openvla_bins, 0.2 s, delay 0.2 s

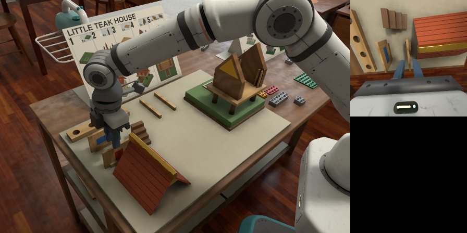R -170 66 747, -5 76 65, 66 51 -55, 22. Base. Camera 651, 5 -75 -66

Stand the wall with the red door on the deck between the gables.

127 139 138 128 128 128 50 128 128 128
